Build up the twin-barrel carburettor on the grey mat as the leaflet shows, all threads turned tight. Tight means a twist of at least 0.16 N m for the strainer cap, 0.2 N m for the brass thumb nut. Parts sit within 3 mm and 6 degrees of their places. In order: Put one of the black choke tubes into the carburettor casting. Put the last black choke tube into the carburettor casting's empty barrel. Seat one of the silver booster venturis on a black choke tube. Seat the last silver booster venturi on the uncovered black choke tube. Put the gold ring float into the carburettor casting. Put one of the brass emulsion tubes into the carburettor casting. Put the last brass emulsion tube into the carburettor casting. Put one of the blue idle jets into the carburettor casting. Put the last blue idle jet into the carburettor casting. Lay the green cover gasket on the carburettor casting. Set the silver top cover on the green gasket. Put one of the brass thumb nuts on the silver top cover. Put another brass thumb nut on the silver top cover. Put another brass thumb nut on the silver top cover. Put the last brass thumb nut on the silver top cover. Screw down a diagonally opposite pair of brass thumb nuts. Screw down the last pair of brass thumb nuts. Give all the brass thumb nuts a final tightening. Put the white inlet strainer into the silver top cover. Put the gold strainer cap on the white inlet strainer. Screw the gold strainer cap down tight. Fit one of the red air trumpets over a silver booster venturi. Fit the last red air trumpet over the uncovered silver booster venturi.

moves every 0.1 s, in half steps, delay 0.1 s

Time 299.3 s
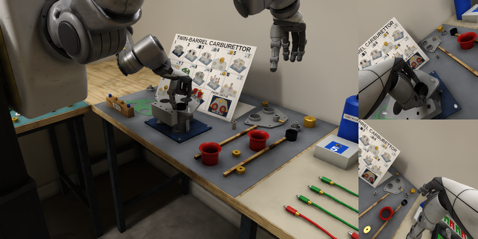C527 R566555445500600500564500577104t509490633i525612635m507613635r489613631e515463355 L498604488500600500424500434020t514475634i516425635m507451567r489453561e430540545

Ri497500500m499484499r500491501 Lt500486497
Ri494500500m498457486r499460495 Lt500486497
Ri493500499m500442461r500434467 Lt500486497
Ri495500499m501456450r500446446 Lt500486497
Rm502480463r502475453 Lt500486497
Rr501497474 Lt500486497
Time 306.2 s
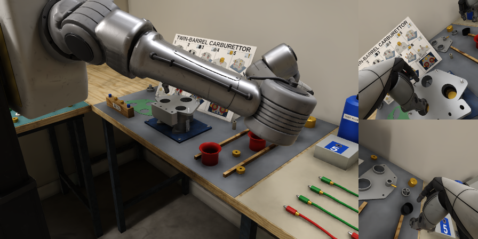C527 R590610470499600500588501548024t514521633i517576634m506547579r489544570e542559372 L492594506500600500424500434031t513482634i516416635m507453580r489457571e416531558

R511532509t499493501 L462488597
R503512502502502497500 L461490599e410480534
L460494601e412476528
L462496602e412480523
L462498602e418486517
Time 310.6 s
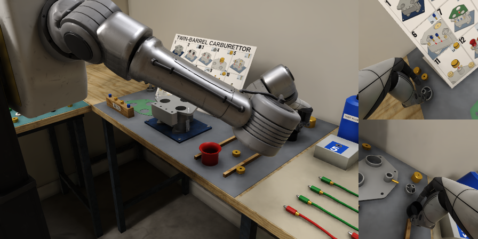C527 R593624473500600500590500544021t514525634i517578635m507547580r489544571e540567377 L461618593500600500424500434013t515470635i517429635m507453580r489457571e359533571

Rt500507499i500493499m500500498r500500498
Rt501512497i501487497m500500496r500500497
R498492499t501513497r500500497
R493470499t501515497i502485497m500500497r500500497
R485444503t501515497m500500497r500500497
R461428511t501515497m500500497r500500497e516470502
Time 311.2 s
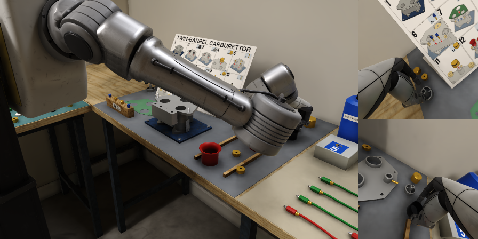C527 R593622473500600500590500544018t515527634i517576635m507547576r489544568e540566377 L461618593500600500424500434013t515470635i517429635m507453580r489457571e359533571

R437424517t501514496m500500497r500501497
R419432523t501514496m500500497r500501497
R409444526t501514496m500500497r500501497
R402454528t500514497m500500497r500501497
R398460530t500514497m500501498
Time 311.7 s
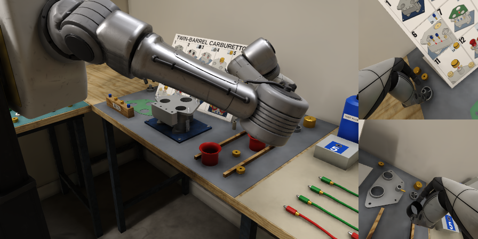C527 R576604478501600501590499544018t515527634i517576635m507547571r489545563e543562377 L461618593500600500424500434013t515470635i517429635m507453580r489457571e359533571

R395466530t500514497m500501498r500501499e503512548
R397470529t500515497m500501499r500501499
R395474530t500515497
R394476532t500515497
R394478532t500515496
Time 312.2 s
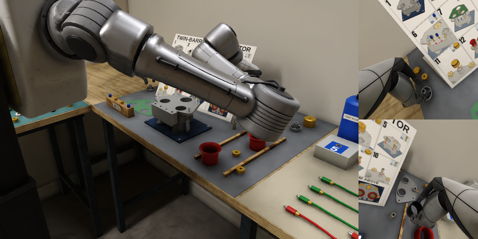C527 R552596485501600501590499543019t515527634i517576635m507548568r489546560e543566389 L461618593500600500424500434013t515470635i517429635m507453580r489457571e359533571

R393480531t500515496e491520587
R393484531t500515496e501492590
R393486531t500514496e512462593
R391488532t500514497e521424600
R390490531t500514497e519402609
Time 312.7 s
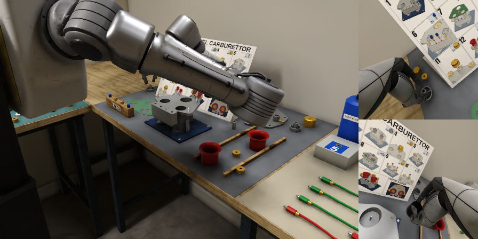C527 R521591494501600501590499543019t515527634i517576635m507548568r489546560e542567411 L461618593500600500424500434013t515470635i517429635m507453580r489457571e359533571

R394494529t500514497e506398616
R395500527t500515497e489410618
R398510527t500515497e472434615
R405518525t500515496e463452603
R434530517t500515496e465468574
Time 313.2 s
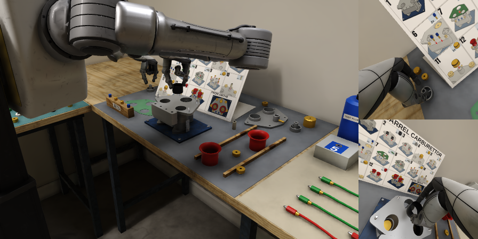C527 R493591503501600501590499543019t515527634i517576635m507548568r489546560e542544442 L461618593500600500424500434013t515470635i517429635m507453580r489457571e359533571

R464536507t500514496e482476539
R487528500t500514496e492486517
R498512496t500514497e499488504
R502504497t500514497e503486500
Rt500514497e501496498
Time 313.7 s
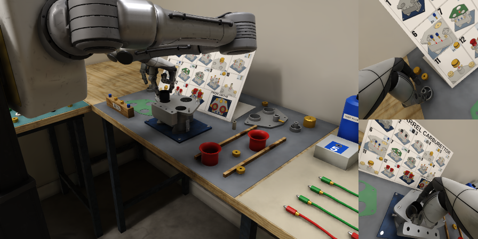C527 R483599505500600500590500543019t515527634i517576635m507548568r489546560e537538453 L461618593500600500424500434013t515470635i517429635m507453580r489457571e359533571

R500498497t500515497
Rt500515497
Rt500515497
Rt500514496
Rt500514496
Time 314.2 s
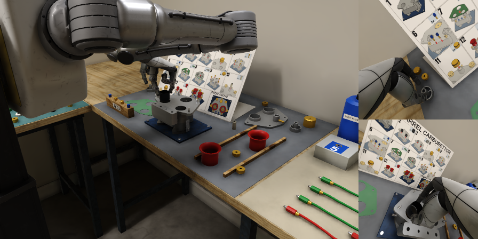C527 R483599506500600500590500544019t515527634i517576635m507548568r489546560e537538453 L460618593500600500424500434013t515470635i517429635m507453580r489457571e358533571

R501498496t500514496
Rt500514497
Rt500514497
Rt500514497
Rt500515497
R500500497498500499500t500515497
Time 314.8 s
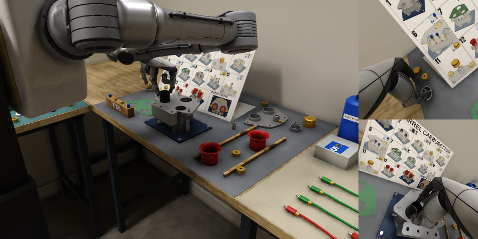C527 R483599505500600500590500543019t515527634i517576635m507548568r489546560e537538453 L461618593500600500424500434013t515470635i517429635m507453580r489457571e358533571

R498500496501500496500t500515497e497484510
R498502496501500496500t500514496e495478514
R500506497t500514496e499480507
R502508497t500514496e499482504
R501508496t500514497e498482506
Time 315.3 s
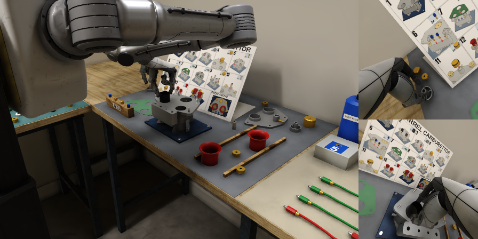C527 R483600505502600500590498544019t515527634i517576635m507548568r489546560e536534455 L460618593500600500424500434013t515470635i517429635m507453580r489457571e359533571

R500508497t500514497e498486506
R500510497t500514497e499488504
R500512497t500514497e500490503
R500512497t500514497
R500510497t500515497
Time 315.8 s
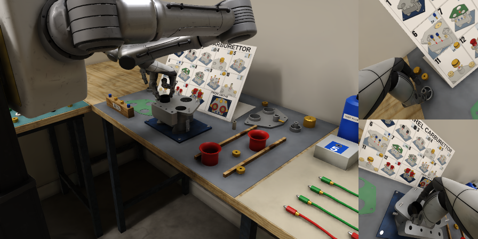C527 R483603505502600500590498544019t515527634i517576635m507548568r489546560e535531457 L461618593500600500424500434013t515470635i517429635m507453580r489457571e358533571

Rt500515497
Rt500514497
Rt500514496
Rt500514496
Rt500507499i501493499
Rt500500501i500499500
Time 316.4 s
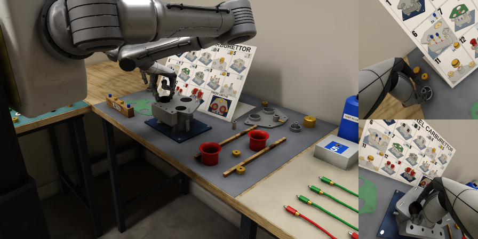C527 R483604505502600500590498543019t515527634i517576635m507548568r489546560e535532457 L461618593500600500424500434013t515470635i517429635m507453580r489457571e359533571

Rt500499500i500501500
hold
Rt500500499i500501500
Rt500499500i500501500
Rt499495500i500505500m500500501r500500501
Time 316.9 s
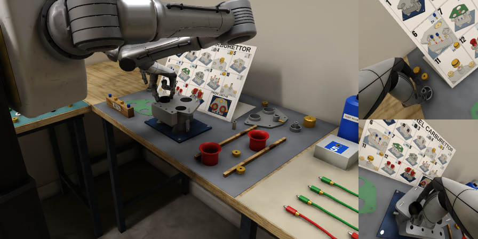C527 R483604505502600500590498543022t514525634i517578636m507548568r489546560e535532457 L461618593500600500424500434013t515470635i517429635m507453580r489457571e359533571

Rt499493500i500507500m500499506r500498505
R502486497i500504500r500497507
R508462496m500500507r500498507
R531448493500498500500m500500506r500499506
R564452489500494500500i499500500m500500505e542448439
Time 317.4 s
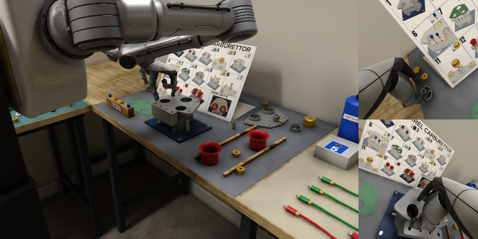C527 R484601505502600500590498543031t513518634i517584636m507547574r489543567e536529456 L461618593500600500424500434013t515470635i517429635m507453580r489457571e359533571

R591466484500494500500m500500503e553452412
R603480481500494500500r500500501e551464398
R608492482502494501500m500500501e541472395
R608500482502494501500e535476396
R608504482500494500500
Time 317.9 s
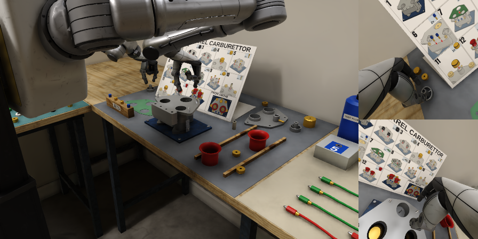C527 R507593502502600500588499548032t513518634i516584636m507547580r489543571e548518433 L461618593500600500424500434013t515470635i517429635m507453580r489457571e359533571

R606506484500494500500
R606514484500494500500
R606516484501492498500
R606518484503494500500e505498435
R603520484502494501500e502494448
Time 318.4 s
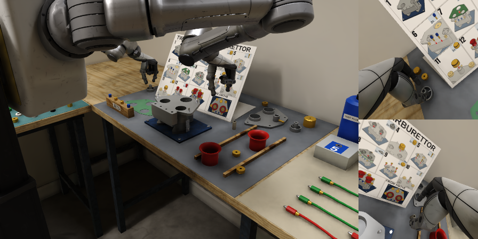C527 R537596498501600499584499554032t513518634i516584636m507547580r489543571e553515409 L461618593500600500424500434013t515470635i517429635m507453580r489457571e359533571

R603522484500494500500e501500460
R603524484501494498500e500508467
R602528486503494500500e500510477
R601528484503494500500
R599530486500494500500
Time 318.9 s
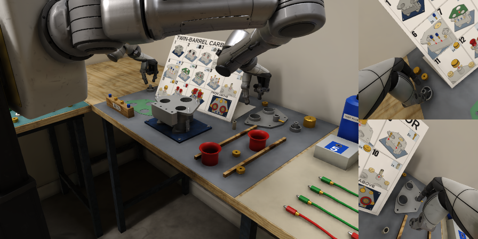C527 R563602494501600499581500559032t513518634i516584636m507547580r489543571e553515397 L461618593500600500424500434013t515470635i517429635m507453580r489457571e358533571

R599536486500494500500
R598538488501494498500
R594540487501494498500e502524524
R581536490
R559532493501498498500
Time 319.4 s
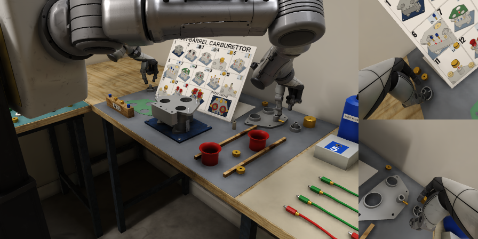C527 R593613489500600499577501564032t513518634i516584636m507547580r489543571e553519397 L461618593500600500424500434013t515470635i517429635m507453580r489457571e358533571

R534524496501498498500
hold
hold
R496498502500500500500
hold
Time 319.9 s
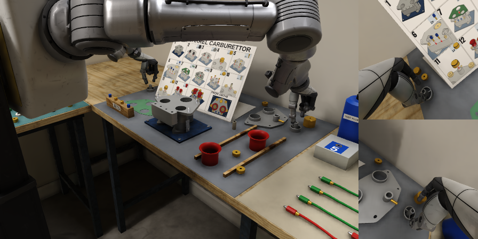C527 R602618488500600500576500565032t513518634i516584636m507547580r489543571e553523400 L461618593500600500424500434013t515470635i517429635m507453580r489457571e358533571

R497498500
R496506499t500503500i500496500
R497518498t501506500i500492500
R497524498t501509500i500489499
R496522499t501510500i500493499
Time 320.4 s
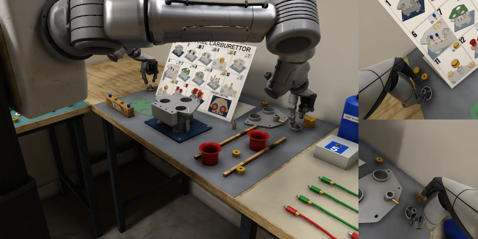C527 R602620488500600499576500565027t514520634i516580636m507547580r489543571e553524401 L461618593500600500424500434013t515470635i517429635m507453580r489457571e358533571

R497514500t500503500i500495500
Rt500503500
Ri500498500
Rt501507498i501493498m500500498r500500499
Rt500501500i500499500m500500501r500500501
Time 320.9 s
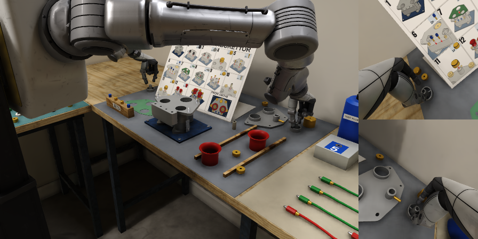C527 R602624489500600500576500565015t515528634i516572636m507547580r489543571e553527401 L461618593500600500424500434013t515470635i517429635m507453580r489457571e358533571

Rt500502500i500497500m500500501r500501500
Rt500506499i501494499m500500498r500501498
R494498501t500499500i499500500m500501500r501500500
Ri499504501m500500501r500499501
R497498500t499496501
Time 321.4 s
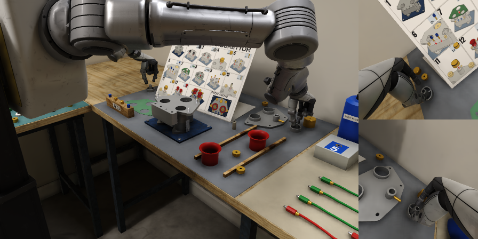C527 R602624489500600500576500565006t516534633i517566634m507547579r489544570e553527401 L461618593500600500424500434013t515470635i517429635m507453580r489457571e358533571

hold
hold
Rt500502500i500497500
Rt501505500i501494500
Ri501493500
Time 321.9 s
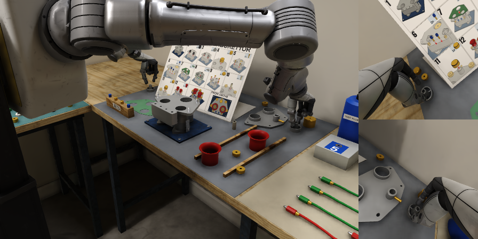C527 R602624489500600500576500565011t515531634i516569636m507547581r489543571e553527402 L461618593500600500424500434013t515470635i517429635m507453580r489457571e358533571

Rt501504500i501493499
Rt500504500i500494499
Ri500496500
Rt500507498i501492498m500500499r500501499
Rt501515495i503484494m500500496r500500497
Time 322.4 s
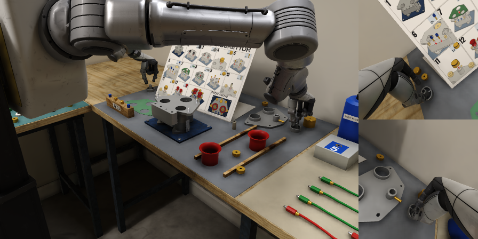C527 R602624489500600500576500565003t516535635i517562636m507547580r489543571e553527401 L461618593500600500424500434013t515470635i517429635m507453580r489457571e358533571

R496496499t502522491i504478490r500500497
R483480499502494501500t501517494i503484493m500500496r500500497
R465462503502488501500t501513495m500500497r500500497
R438450508500480500500t499494502i499507502m500500504r500500503
R416446511500472500500t500498502i499503502e499456482
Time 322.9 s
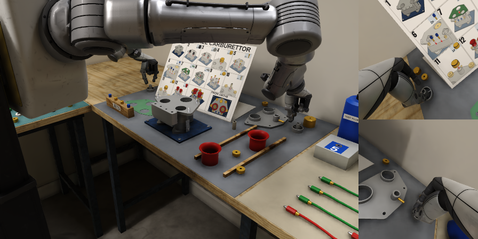C527 R597619489500600500572500570000t517543632i519554633m507547575r489543567e553524399 L461618593500600500424500434013t515470635i517429635m507453580r489457571e358533571

R403448511500468500500t500500502i499502502e498456483
R399450513500468500500t500503501e497462488
R396454513499468502500t501504500i500497500e496466495
R403458514499470502500t500503499i500497499e497468500
R438474508499480502500t502515494i503485494m500500498r500500498
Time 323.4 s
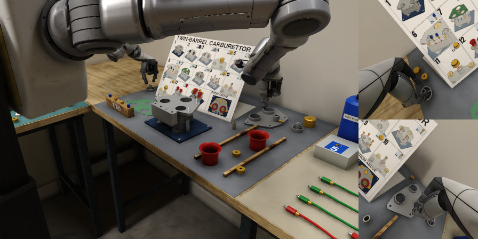C527 R574607493501600500551499586000t517542635i518557636m507547580r489543571e552514393 L461618593500600500424500434013t515470635i517429635m507453580r489457571e358533571

Rt502522491i504478490m500500496r500500497
Rt501513496i502488496r500500497
R501498498500500500500t501505498i500495498m500500497r500500497
R511498496500502500500t500501499i500499499m500500499r500500499
R528498494500504500500t499493499i499508500m500500502r500500502
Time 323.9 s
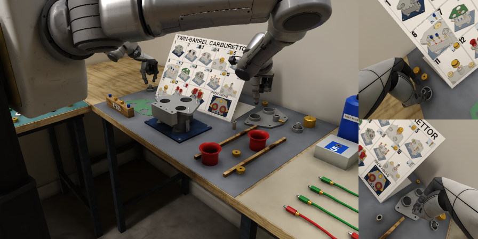C527 R567604494501600500544500590000t517544634i519556635m507547576r489543567e552511393 L461618593500600500424500434013t515470635i517429635m507453580r489457571e359533571

R554510489500506500500t498487500i498515501m500500504r500500504
R577524486500508500500t498487501i498515501m500500504r500500504
R591532484500510500500
R593534484501510498500
R591536484501510498500t500499500e503520535
